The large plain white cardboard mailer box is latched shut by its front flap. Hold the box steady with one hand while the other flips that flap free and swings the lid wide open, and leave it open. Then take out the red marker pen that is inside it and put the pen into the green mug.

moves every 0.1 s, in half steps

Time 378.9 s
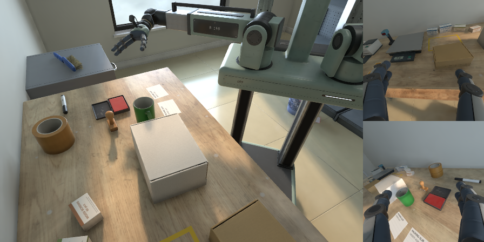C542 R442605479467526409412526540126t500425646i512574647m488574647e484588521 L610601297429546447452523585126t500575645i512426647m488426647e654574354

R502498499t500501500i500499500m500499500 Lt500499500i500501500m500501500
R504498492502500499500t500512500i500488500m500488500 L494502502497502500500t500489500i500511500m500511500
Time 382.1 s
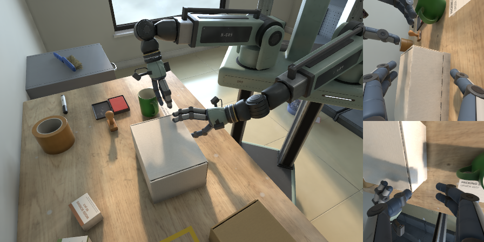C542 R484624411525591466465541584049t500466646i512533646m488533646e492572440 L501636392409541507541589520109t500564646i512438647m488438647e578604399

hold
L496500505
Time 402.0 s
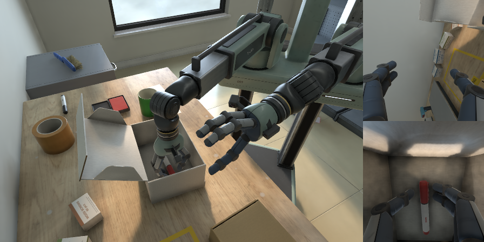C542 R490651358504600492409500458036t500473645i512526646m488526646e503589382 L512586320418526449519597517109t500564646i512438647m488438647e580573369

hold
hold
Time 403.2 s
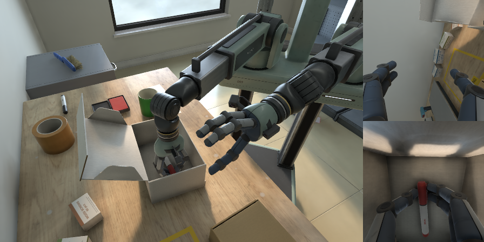C542 R490652358504600492409500458017t500481646i512515647m488516647e503589382 L512586320418525449519597517109t500564646i512438647m488438647e580573369

Rt500512496i500493497m500492497
Rt500518493i500490496m500489496
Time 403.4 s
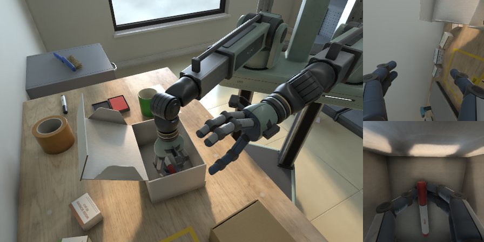C542 R490652358504600492409500458016t500481645i512514646m488515646e503589382 L512586320418525449519597517109t500564646i512438647m488438647e580573369

Rt500516493i500490496m500489496
Rt500516493i500488495m500488495
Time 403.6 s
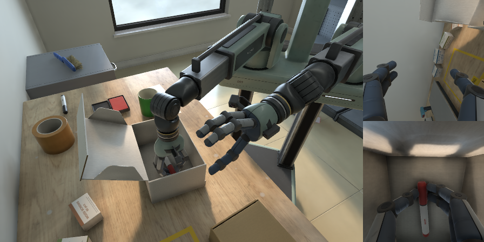C542 R490652358504600492409500458014t500483645i512514646m488515646e503589382 L512586320418525449519597517109t500564646i512438647m488438647e580573369

hold
Rt500515494
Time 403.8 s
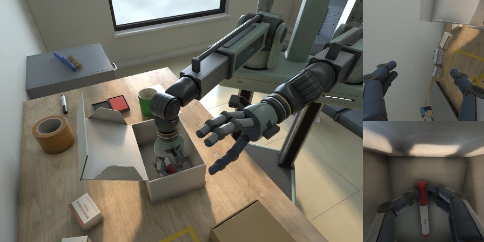C542 R490652358504600492409500458014t500483645i512514646m488515646e503589382 L512586320418525449519597517109t500564646i512438647m488438647e580573369

hold
hold
R500492500
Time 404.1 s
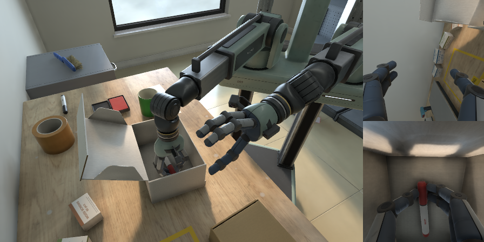C542 R490652358504600492409500458014t500483645i512514646m488515646e503589382 L512586320418525449519597517109t500564646i512438647m488438647e580573369

R500482500
R500460503
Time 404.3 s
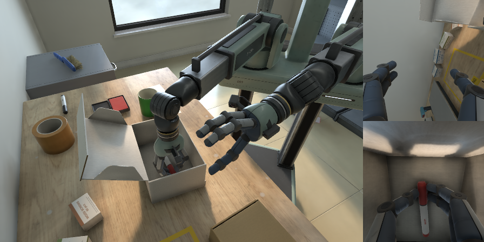C542 R490651358504600492409500458014t500483645i512514646m488515646e503589382 L512586320418526449519597517109t500564646i512438647m488438647e580573369

R499438506
R497412510
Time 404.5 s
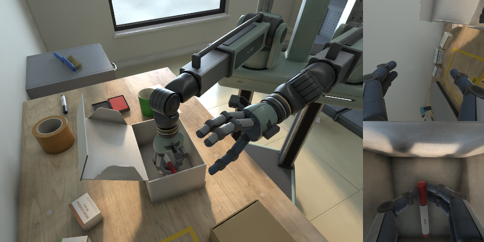C542 R490647358504600492409500458014t500483645i512514646m488515646e503585383 L512586320418525449519597517109t500564646i512438647m488438647e580573369

R495394513497500500500
R492384523492502499500
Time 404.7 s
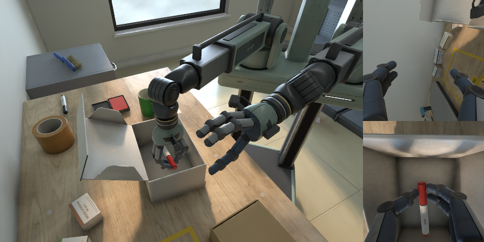C542 R489639359504600492409500458014t500483645i512514646m488515646e503579384 L512586320418525449519597517109t500564646i512438647m488438647e580573369

R488384535486504498500
R482392554477508495500
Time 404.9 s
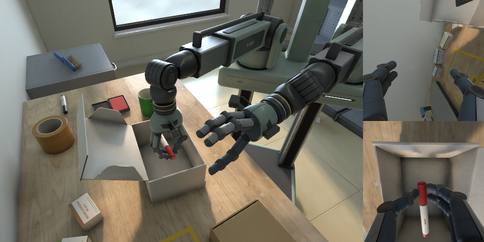C542 R488629362504599488409499459014t500483645i512514646m488515646e502571388 L512586320418525449519597517109t500564646i512438647m488438647e580573369

R477400568470510492500
R472408581461512491500
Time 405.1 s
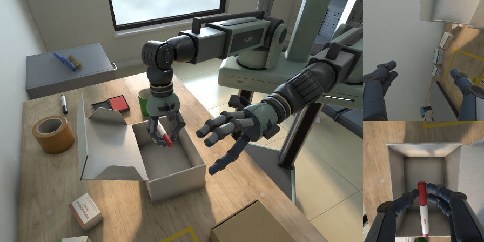C542 R487621367506598480408498462014t500483645i512514646m488515646e501565396 L512586320418525449519597517109t500564646i512438647m488438647e580573369

R470412585459512490500
R469418588457512491500
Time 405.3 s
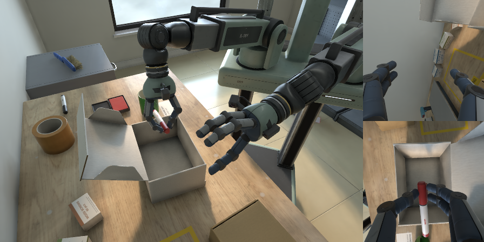C542 R484613373507595469406496466014t500483645i512514646m488515646e499561408 L512586320418525449519597517109t500564646i512438647m488438647e580573369

R469424588456512490500
R469438591456514490500
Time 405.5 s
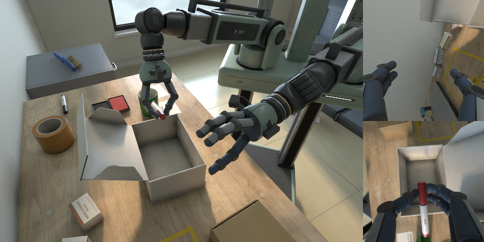C542 R482607380509590457405494469014t500483645i512514646m488515646e497558420 L512586320418525449519597517109t500564646i512438647m488438647e580573369

R469452591456514490500
R469470591456514490500
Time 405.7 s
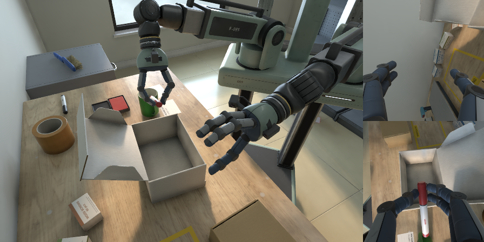C542 R479602388509583445404494474014t500483645i512514646m488515646e495558431 L512586320418525449519597517109t500564646i512438647m488438647e580573369

R469484588456512490500
R469496588456512490500
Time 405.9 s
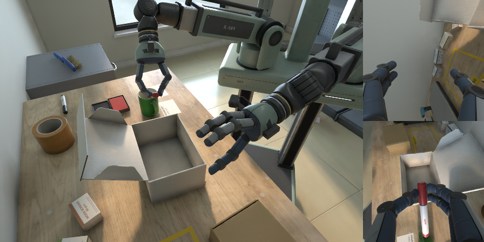C542 R476600395510575435403494478014t500483645i512514646m488515646e494560442 L512586320418525449519597517109t500564646i512438647m488438647e580573369

R469500588456514490500
R469502588456514490500
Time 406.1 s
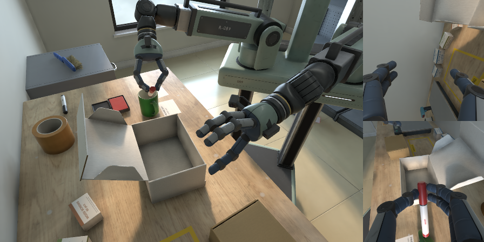C542 R474600402509566425402494483014t500483645i512514646m488515646e492565452 L512586320418525449519597517109t500564646i512438647m488438647e580573369

R469502588456514490500
R471502587457512491500
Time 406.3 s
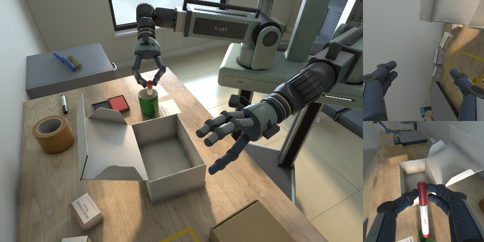C542 R472600407508558419401495486014t500483645i512514646m488515646e491570462 L512586320418525449519597517109t500564646i512438647m488438647e580573369

R471502587457512491500
R474502580460512492500
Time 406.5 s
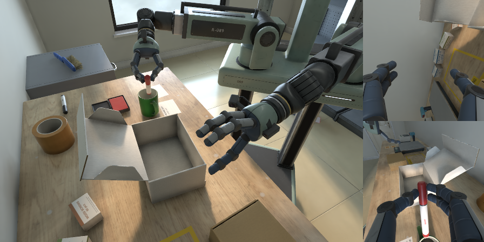C542 R469600414507547412401496490014t500483645i512514646m488515646e490575470 L512586321418525449519597517109t500564646i512438647m488438647e580573369

R477502571464512491500
R483502552474508494500
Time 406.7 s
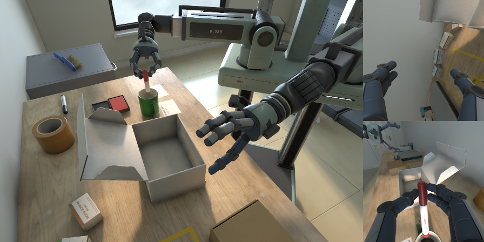C542 R466600422504534406400498495014t500483645i512514646m488515646e489580477 L512586321418525449519597517109t500564646i512438647m488438647e580573369

R488502535482506496500
R494500519
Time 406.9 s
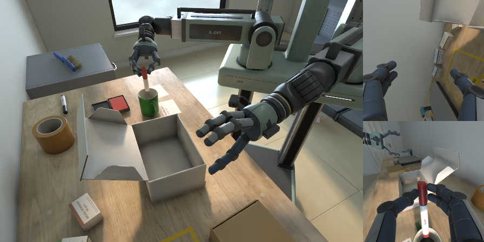C542 R465600426502528404400499497014t500483645i512514646m488515646e488583481 L512586321418525449519597517109t500564646i512438647m488438647e580573369

hold
hold
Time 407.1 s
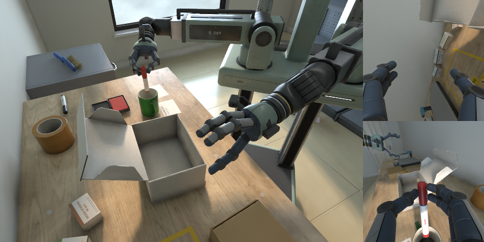C542 R464600427502526404400500498014t500483645i512514646m488515646e488584482 L512586321418525449519597517109t500564646i512438647m488438647e580573369

R502498499500500500500
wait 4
R502498496
hold
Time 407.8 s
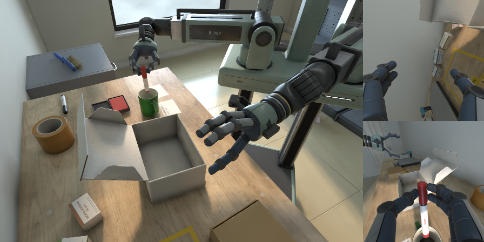C542 R464601427502526404400500498014t500483645i512514646m488515646e488584482 L512586321418525449519597517109t500564646i512438647m488438647e580573369

hold
hold
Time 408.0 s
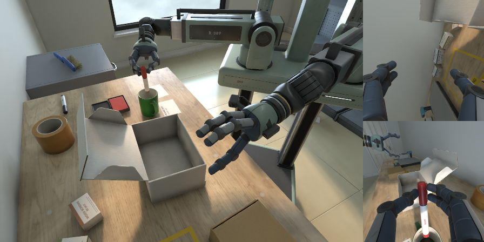C542 R464601427502526404400500498014t500483645i512514646m488515646e488584482 L512586321418525449519597517109t500564646i512438647m488438647e580573369

hold
R503510500
R501526502
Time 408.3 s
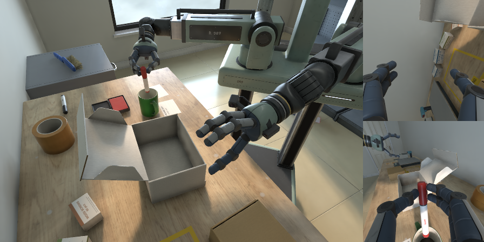C542 R464601427502526404400500498014t500483645i512514646m488515646e488584482 L512586321418525449519597517109t500564646i512438647m488438647e580573369

R500550507
R500568510
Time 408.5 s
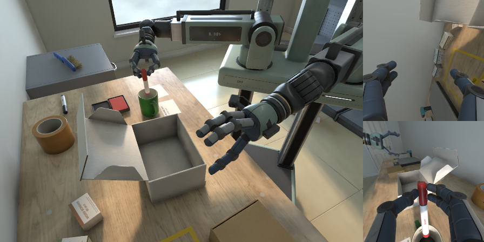C542 R464604427502526403400500498014t500483645i512514646m488515646e488587482 L512586321418525449519597517109t500564646i512438647m488438647e580573369

R500576517
R501578522
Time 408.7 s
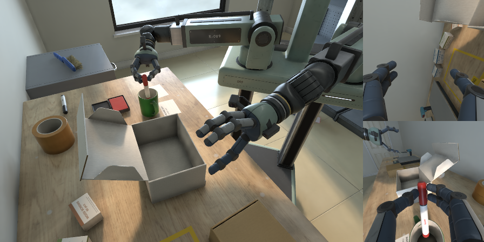C542 R464611428502526403400500498014t500483645i512514646m488515646e488592483 L512586321418526449519597517109t500564646i512438647m488438647e580573369

R500576524500500500500
R502572523
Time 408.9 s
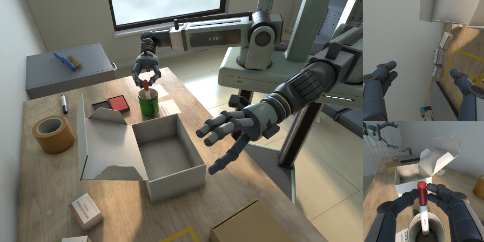C542 R464617430502526403400500498014t500483645i512514646m488515646e487597485 L512586321418526449519597517109t500564646i512438647m488438647e580573369

R502558520
R502544516
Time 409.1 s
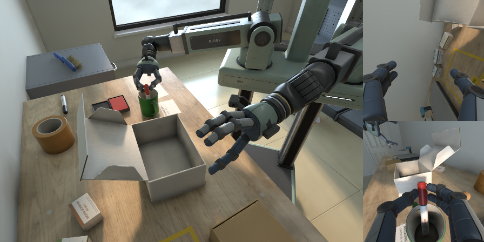C542 R464623432502525403400500498014t500483645i512514646m488515646e487602486 L512586321418526449519597517109t500564646i512438647m488438647e580573369

R501528512
R502518506
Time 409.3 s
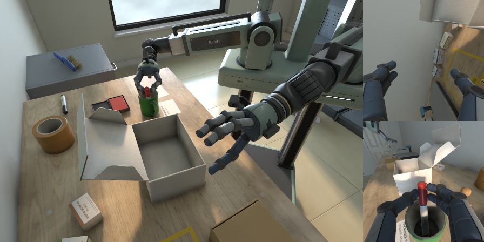C542 R464625433502526403400500498014t500483645i512514646m488515646e487604487 L512586321418525449519597517109t500564646i512438647m488438647e580573369

R501510502
hold
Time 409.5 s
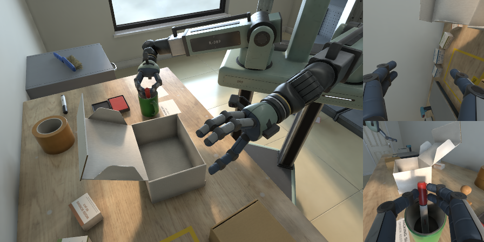C542 R464627434502526403400500498014t500483645i512514646m488515646e487605488 L512586321418525449519597517109t500564646i512438647m488438647e580573369

hold
hold
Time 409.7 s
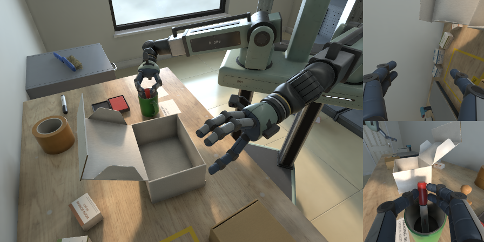C542 R464627434502526403400500498014t500483645i512514646m488515646e487605488 L512586321418525449519597517109t500564646i512438647m488438647e580573369

hold
Rt500508497i500494498m500494498
Rt500501500i500499500m500499500
Rt500498500i500502500m500502500
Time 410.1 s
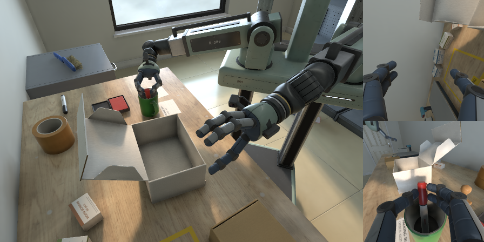C542 R464627434502526403400500498015t500483645i512514646m488515646e487605488 L512586321418525449519597517109t500564646i512438647m488438647e580573369

Rt500496500i500504500m500504500
Rt500490500i500512500m500511500
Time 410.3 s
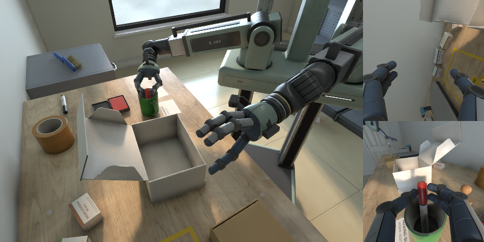C542 R464627434502526403400500498019t500480645i512516646m488517646e487605488 L512586321418525449519597517109t500564646i512438647m488438647e580573369

Rt500489500i500513500m500512500
Rt500493500i500509500m500508500
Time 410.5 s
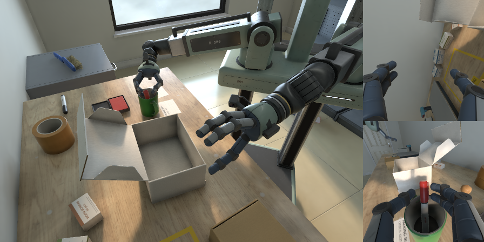C542 R464627434502526403400500498030t500475646i512522647m488522647e487605488 L512586321418525449519597517109t500564646i512438647m488438647e580573369

Rt500498500m500504500
hold
hold
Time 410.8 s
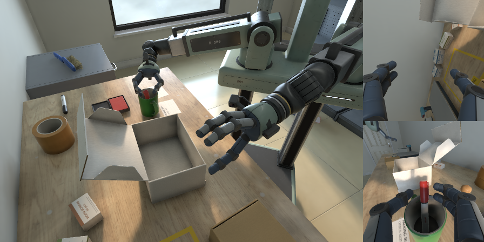C542 R464627434502526403400500498040t500471646i512528647m488528647e487605488 L512586321418525449519597517109t500564646i512438647m488438647e580573369

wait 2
R500496500
R501496502
R500490507
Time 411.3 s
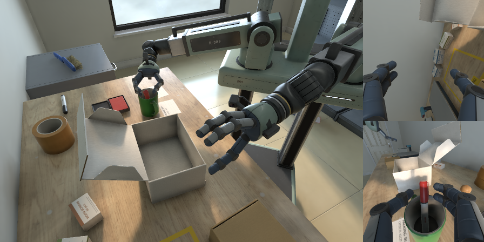C542 R464627434502526403400500498040t500471646i512528647m488528647e487605488 L512586321418525449519597517109t500564646i512438647m488438647e580573369

R502480516
R501468526
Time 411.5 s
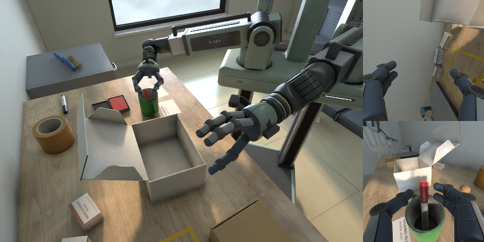C542 R464626436502526403400500498040t500471646i512528647m488528647e487604488 L512586321418525449519597517109t500564646i512438647m488438647e580573369

R501456536
R500442544
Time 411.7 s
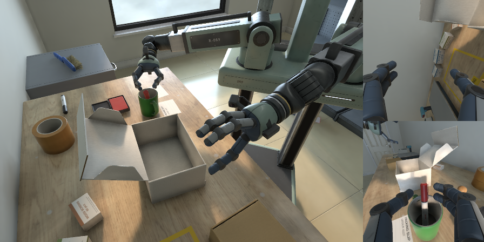C542 R464622439502526403400500498040t500471646i512528647m488528647e487602491 L512586321418525449519597517109t500564646i512438647m488438647e580573369

R499428554
R501424556
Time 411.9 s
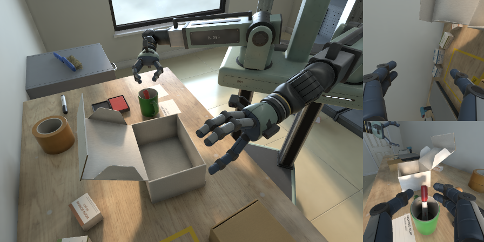C542 R464616443502526403400500498040t500471646i512528647m488528647e487598494 L512586321418525449519597517109t500564646i512438647m488438647e580573369

R500430549
R502450533
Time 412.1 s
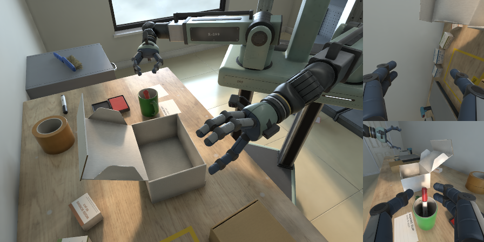C542 R464611448502526404400500498040t500471646i512528647m488528647e486593498 L512586321418525449519597517109t500564646i512438647m488438647e580573369

R500470517
hold
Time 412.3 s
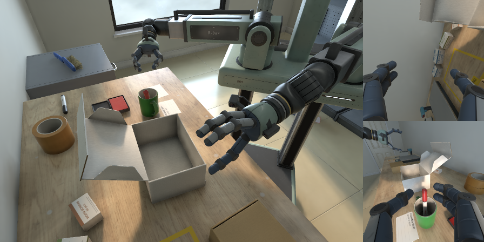C542 R464609449502526403400500498040t500471646i512528647m488528647e486590499 L512586321418525449519597517109t500564646i512438647m488438647e580573369

hold
R502498499
